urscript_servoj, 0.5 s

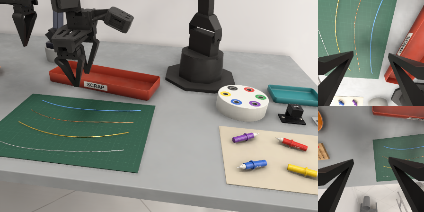R joints 66 45 34 -2 100 69, 286 32 148, 3 -1 -100, 5 100 -1, 66. L joints 47 7 107 0 68 139, 312 204 92, -2 2 -100, -100 -5 2, 66. Camera 806 422 326, -86 -8 -51, -12 99 4
servoj([1.1586, 0.7877, 0.6003, -0.0280, 1.7512, 1.2022]) # right
rq_move(0) # right
servoj([0.8139, 0.1307, 1.8594, -0.0023, 1.1808, 2.4311]) # left
rq_move(1) # left

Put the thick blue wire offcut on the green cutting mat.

servoj([0.8139, 0.1202, 1.8394, -0.0023, 1.2145, 2.4311]) # left
rq_move(3) # left
